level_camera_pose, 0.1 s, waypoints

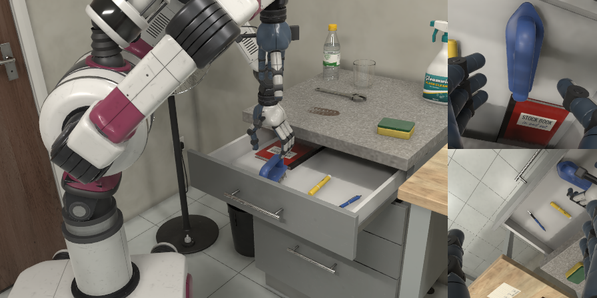R 95 387 1099, 0 100 0, -3 0 100, 126, tips 0 -75 145, 23 74 147, 0 74 147, -23 74 147. L 94 660 1294, 0 100 0, -86 0 51, 77, tips 0 48 145, 23 -47 147, 0 -47 147, -23 -47 147. Camera 1518, -3 45 89, 100 7 0
R524597525500600500497500600126t500500500i500500500m500500500r500500500 L524665573500600500414500551077t500500500i500500500m500500500r500500500

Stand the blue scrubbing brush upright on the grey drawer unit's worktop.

L524670573500600500414500551054t500488500i500513500m500513500r500513500
